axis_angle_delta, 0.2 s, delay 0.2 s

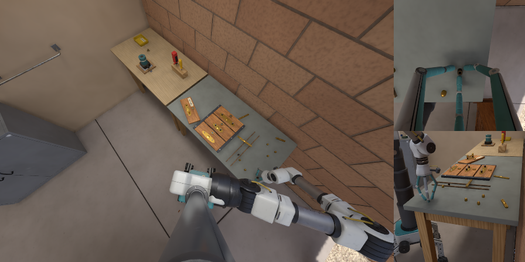R 161 -461 13, 0 0 -100, -91 -41 0, 26, tips 0 -20 199, 17 10 200, -17 10 200. Base. Camera 29 -1 1124, 35 8 -93, 21 -98 -1

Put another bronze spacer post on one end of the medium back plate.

position: 0.0 0.0 0.0; gripper: 1.1; thumb: 0.0 0.8 0.0; index: -0.7 -0.4 -0.1; middle: 0.8 -0.4 -0.1
base: 0.0 0.0 0.0
